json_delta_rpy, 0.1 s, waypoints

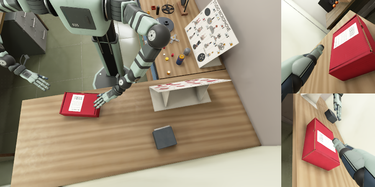R 388 -285 934, 7 16 -98, 44 88 17, 25, tips 47 87 62, 22 120 81, 4 129 85, -15 120 84. L 456 152 930, 10 -15 -98, -54 82 -18, 23, tips 47 -87 63, 22 -119 83, 4 -126 89, -14 -119 86. Base. Camera 709 370 1754, -36 -3 -93, -11 99 2

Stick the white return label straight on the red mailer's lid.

{"done": true}
